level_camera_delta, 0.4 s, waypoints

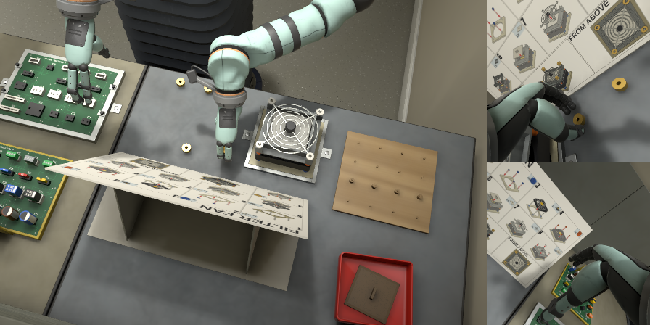R -263 689 460, 0 100 0, -25 0 -97, 81, tips 13 -10 103, 18 89 104, 3 90 105. L -42 904 426, 0 100 0, -1 0 100, 28, tips 13 -19 104, 20 -59 105, 5 -60 105. Base. Camera 933, 0 92 39, 100 0 0

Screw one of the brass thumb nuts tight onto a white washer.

R500500500 L500514500500500500499t500500500i500499500m500500500 B500500500
